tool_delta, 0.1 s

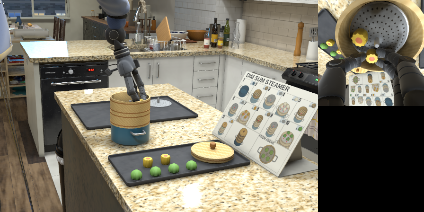R -67 414 1426, 35 93 -11, 13 7 99, 23, tips 0 -23 177, 15 22 178, -15 22 179. Base. Camera 583, 1 29 96, 100 -3 0

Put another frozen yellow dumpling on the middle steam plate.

R501501503500500500486t500504499i500496499m500496499 B500500500
